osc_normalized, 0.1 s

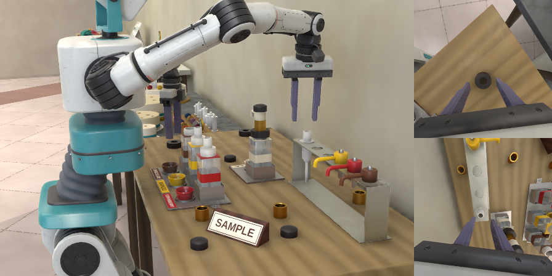R 581 -111 1024, 3 16 -99, -97 23 1, 44. L 301 420 874, 0 0 -100, 51 86 0, 76. Base. Camera -25 -1520 1364, 22 94 -25, 97 -23 -3

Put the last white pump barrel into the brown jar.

[0.011, -0.003, -0.005, 0.000, 0.000, 0.000, 0.31, 0.000, 0.000, 0.000, 0.000, 0.000, 0.000, -0.19, 0.000, 0.000, 0.000]
